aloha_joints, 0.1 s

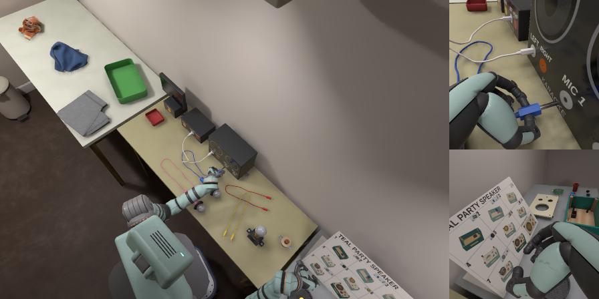R joints 35 12 8 121 40 -136 138, 534 -296 292, 66 30 -69, 26 -95 -17, 13, tips 14 21 90, 14 58 92, 5 36 63. L joints 11 7 4 98 1 -94 151, 494 369 31, 69 -2 -72, 24 -94 26, 4, tips 15 -25 91, 18 -46 92, 5 -38 52. Torso joints 302. Base. Camera 136 -146 1464, 28 39 -88, 86 -50 6
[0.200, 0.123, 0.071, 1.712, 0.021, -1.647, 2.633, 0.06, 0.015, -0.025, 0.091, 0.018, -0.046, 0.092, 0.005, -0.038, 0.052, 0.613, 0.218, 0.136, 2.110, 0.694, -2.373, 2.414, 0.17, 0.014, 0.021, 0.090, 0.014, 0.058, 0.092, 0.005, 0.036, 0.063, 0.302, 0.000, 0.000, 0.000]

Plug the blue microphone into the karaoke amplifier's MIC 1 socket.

[0.202, 0.125, 0.073, 1.707, 0.022, -1.643, 2.632, 0.00, 0.018, -0.032, 0.088, 0.017, -0.037, 0.087, 0.005, -0.038, 0.053, 0.613, 0.218, 0.136, 2.110, 0.694, -2.373, 2.414, 0.17, 0.013, 0.021, 0.090, 0.014, 0.058, 0.092, 0.005, 0.036, 0.062, 0.302, 0.000, 0.000, 0.000]
